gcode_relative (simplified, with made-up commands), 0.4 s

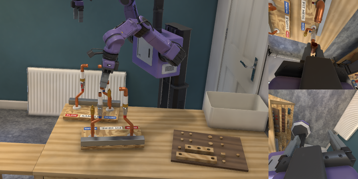R 421 -409 423, 0 0 -100, 0 -100 0, 94. L 588 438 310, 19 -8 -98, 36 93 0, 19. Base. Camera 1100 1671 878, -44 -80 -41, -89 46 4

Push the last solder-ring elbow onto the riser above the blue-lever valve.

T2 G91 G1 X3.5 Y-1.1 Z-16.7 A0.0 B0.0 C0.0 S0.0
